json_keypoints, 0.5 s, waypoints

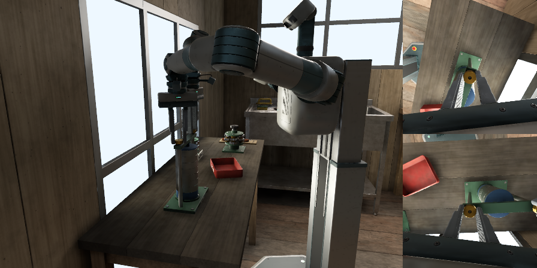R 507 36 1067, 0 0 -100, 45 89 0, 30. L 554 199 1066, 0 0 -100, 98 19 0, 29. Base. Camera 500 1207 1323, -2 -97 -23, -100 3 -1
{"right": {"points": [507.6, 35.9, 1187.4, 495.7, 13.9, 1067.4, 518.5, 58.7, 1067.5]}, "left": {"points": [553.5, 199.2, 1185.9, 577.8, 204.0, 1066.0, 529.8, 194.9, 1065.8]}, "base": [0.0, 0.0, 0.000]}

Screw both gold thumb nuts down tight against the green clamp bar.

{"right": {"points": [507.7, 35.8, 1188.7, 497.7, 33.1, 1068.7, 517.4, 39.5, 1068.7]}, "left": {"points": [553.3, 200.3, 1186.8, 562.2, 194.2, 1066.9, 545.0, 206.0, 1066.8]}, "base": [0.1, 0.0, 0.000]}
